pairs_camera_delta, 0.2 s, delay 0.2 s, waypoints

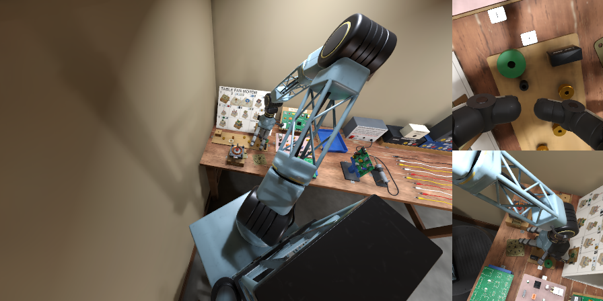R 253 -98 1045, -4 65 76, -49 65 -58, 12, tips 0 -19 158, 30 123 159, 0 16 160, -30 124 157. Base. Camera 836, 0 -60 -80

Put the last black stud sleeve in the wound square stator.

position x=-1 y=+13 z=+19 rotation rx=+0.6 ry=+0.3 rz=-0.1 grip=-1 thumb thumb_x=+0 thumb_y=+0 thumb_z=+0 index index_x=+0 index_y=+2 index_z=-2 middle middle_x=+0 middle_y=+0 middle_z=+0 ring ring_x=+0 ring_y=+0 ring_z=+0 | base forward=+0 left=+0 turn_left=+0.0
